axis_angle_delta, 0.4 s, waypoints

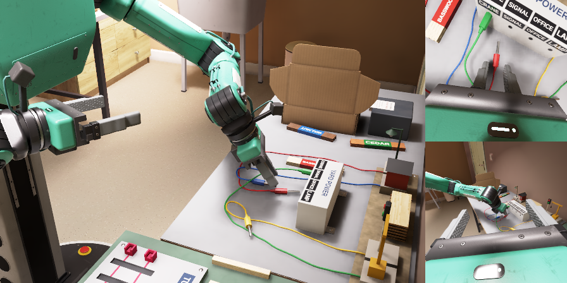R 447 -188 317, 41 91 -7, 91 -41 10, 110. L 629 127 48, 49 19 -85, 35 -94 -1, 29. Camera 897 -744 645, -38 79 -49, 90 43 -1

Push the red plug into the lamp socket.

right position: 0.0 0.0 0.0; rotation: -0.52 -0.85 0.01 0.1
left position: 1.2 0.4 -1.3; rotation: -0.18 0.50 -0.85 0.5; gripper: 2.4
